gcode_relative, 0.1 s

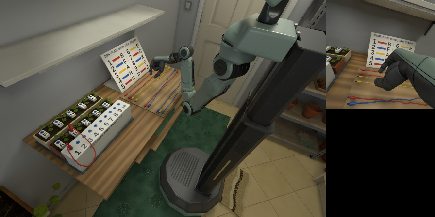R 506 -103 1015, 23 35 -91, 95 -29 12, 10, tips 19 36 149, 21 77 150, 8 52 90, -13 48 80. Base. Camera 76 675 1613, 27 -64 -72, -88 -47 9

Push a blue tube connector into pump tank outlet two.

G91 G1 X-6.3 Y-21.1 Z-2.0 A-0.4 B-0.3 C1.8 S2.6
M100 (thumb) 0.0 2.0 0.0
M100 (index) 0.1 -1.9 0.5
